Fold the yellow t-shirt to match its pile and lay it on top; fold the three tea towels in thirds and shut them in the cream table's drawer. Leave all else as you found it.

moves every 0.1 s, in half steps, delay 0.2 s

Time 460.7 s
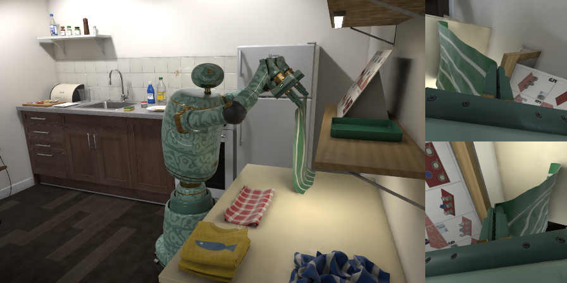C516 R591556582563574477431567526003e518555547 L617556649563574475569433474003e580545729

R452550517510502524500 L453550518510500524500
R451548517506500522500 L451548517508500521500
R448546517505500520500 L449546518507500519500
R448544517507500519500e488506488 L450544520506500517500
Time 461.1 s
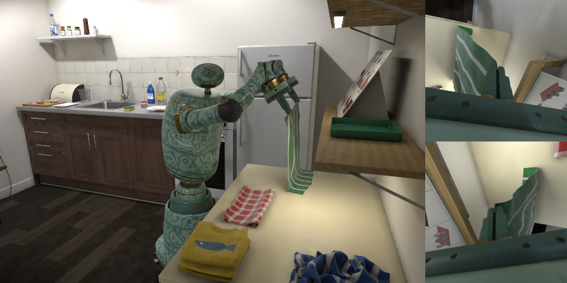C516 R581567585550585481421553530002e514553544 L607566653550585481579447470003e579545733

R448544517506500517500 L449544518506500517500
R449544518506500517500 L449546518506500517500
R448546517507500519500 L450546520509500518500
R448546517507500519500 L450546520508500521500
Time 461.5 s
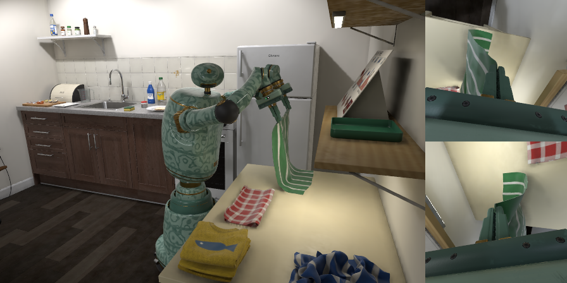C516 R571576589540590485415543532002e511555542 L597575657540590484585457468003e579546736

R451546517506502522500 L449546518508500521500
R449546518506502522500 L449548518508500521500
R449544518506500522500 L452546519508500521500
R450544516508500521500 L451546517508500521500
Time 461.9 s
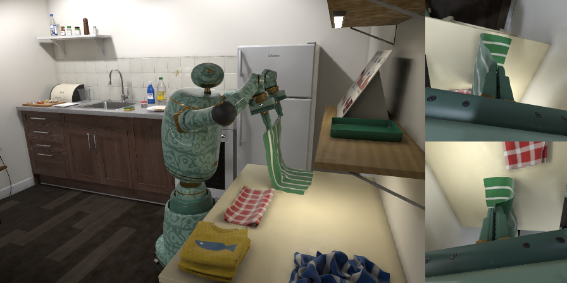C516 R561586593527596490411529534002e509556540 L587585661527596489589471466002e579547738

R450546516508500521500 L449546518507500519500
R450546516507500519500e498526492 L452546519507500519500
R451546517506500517500 L452548519507500519500
R452546517504500518500 L453548518508500516500
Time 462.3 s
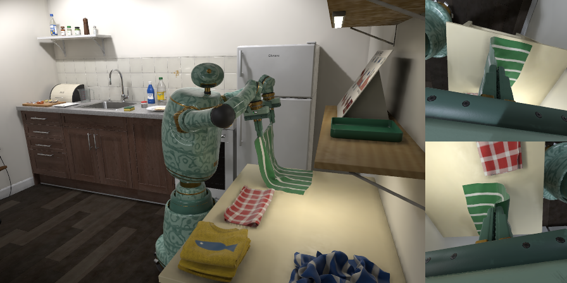C516 R552594596516599495408517535002e508558539 L578594664516598493592483465002e579549739

R452546517504500518500 L452546517508500516500
R452546517506500517500 L451546517506500517500
R452548517507500519500 L453548518507500519500
R452548517507500519500 L453548518507500519500
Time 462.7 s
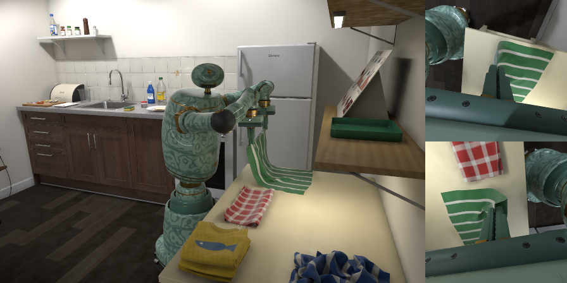C516 R542605600503600499407503535002e508565537 L568605668503600499593497465002e581554740

R452548517507500519500 L453548518507500519500
R454546516507500519500 L455548517506500517500
R456544515506500517500 L457544517506500517500
R471528510 L472528511
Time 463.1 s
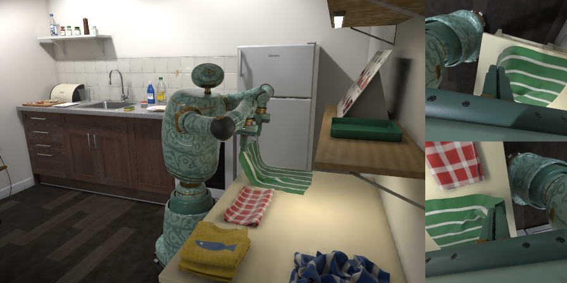C516 R533615604490599504407489535002e508571536 L558615672490599504593510465002e582561740

R487510504500500504500
R496500500 L496502502501502502500
hold
hold
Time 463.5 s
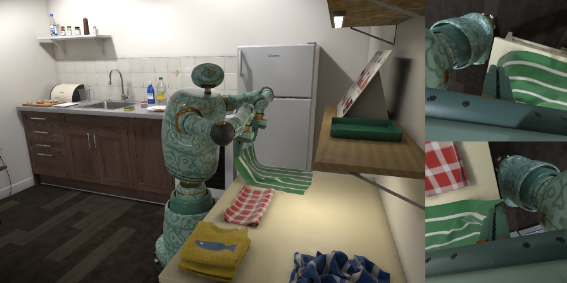C516 R528620606485599506408483535002e508574536 L554620673485599506592516465002e583563740

hold
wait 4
R499502498502500504500 L490496503501500502500
R499506498501500506500 L485492505502500504500
R497506499501500506500 L482490504503500505500
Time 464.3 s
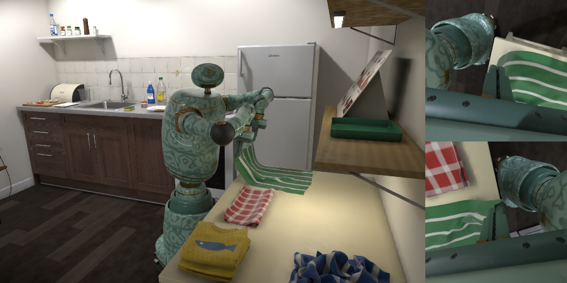C516 R528620605484598507408482535002e507574536 L554620674484598506592517465002e583563740

R497506499501498506500 L481490507504500507500
R499506498 L481492507504500507500
R499506498502500504500 L483492506503500505500
R497504499502500504500 L485492505502500504500
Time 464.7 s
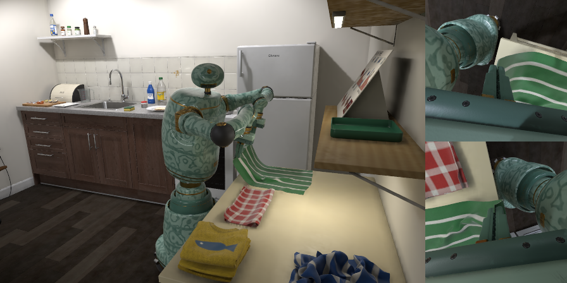C516 R528622605480598508408479534002e508576536 L550618675480598507591522465002e583562740

R496502497500500504500 L487494504502500504500
hold
R499500498
hold
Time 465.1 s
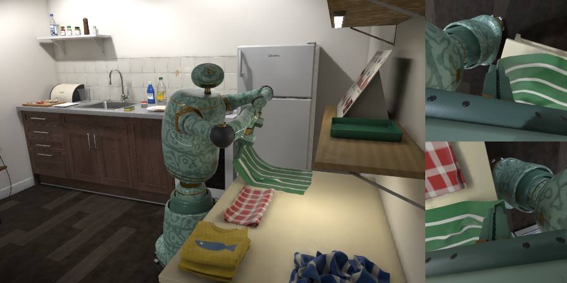C516 R528622605478597509409476534002e507576536 L548617675478597508591523466002e583561740

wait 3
R497522504e501526502 L504526503e507526501
R499542507501500502500 L506550504
R506538504502500504500 L512556503
R519522497503500505500 L520548499
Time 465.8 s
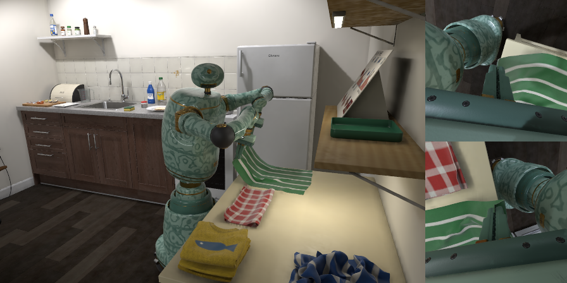C516 R528626605478597509409476534002e508581537 L548620675478597508591524466002e583566740

R537512489502500508500 L530536494502502504500
R552510483502500508500 L540526491504502507500
R556510482503500510500 L551520486504500507500
R549514483503500512500 L556516483504500509500
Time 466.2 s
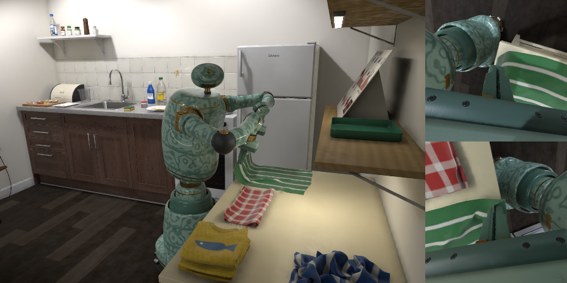C516 R534630604473596510410471534002e510584538 L554629674476597509590526465002e584572740

R548518483504500513500 L556518483505500511500
R544522485505500515500 L552522483504500513500
R541526484505500515500 L548524485505500515500
R539528485504500513500 L547526486508500516500
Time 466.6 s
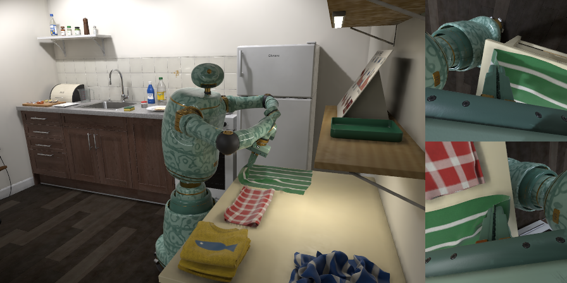C516 R545633600464592514414462533002e514586542 L565633670468594512588534467002e585575735

R535530485503500512500 L543528488507500514500
R531532487503500512500 L539532488504500513500
R528534489503500512500 L533534490504500513500
R526534489503500512500 L531534491506500513500
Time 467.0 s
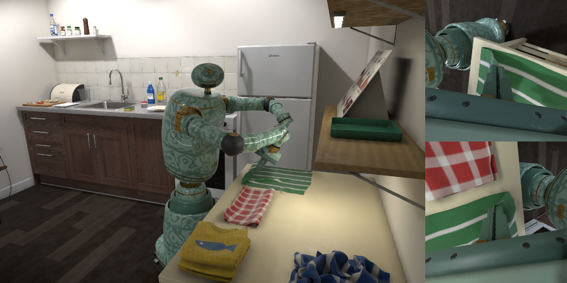C516 R553640597455588517418452531002e519589546 L575639667457589516583546469002e587579728

R522532489503500512500 L528532493506502513500
R518530491503498510500 L522532496505502511500
R514526493502498508500 L518530496504500509500
R511524495502500508500 L514526497504500509500
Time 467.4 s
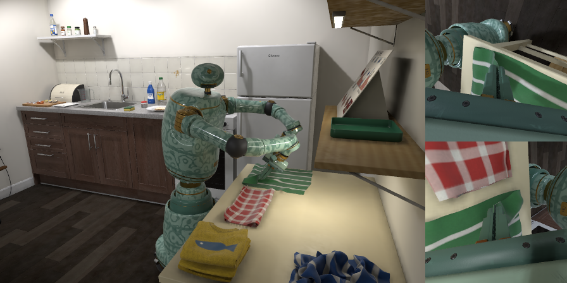C516 R558646595448583520423444529002e523593552 L581646664449584519578555470002e587584720

R508522494501500506500 L513522498504500507500
R506518495500500504500 L508518498503500505500
L503512501
L501504502503502501500
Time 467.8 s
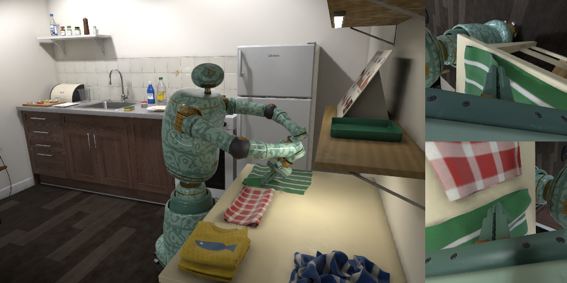C516 R561651594443579522426439528002e526595556 L585651663443580521575560472002e587588715

R497500499500498500500
hold
hold
R503498496 L503498501
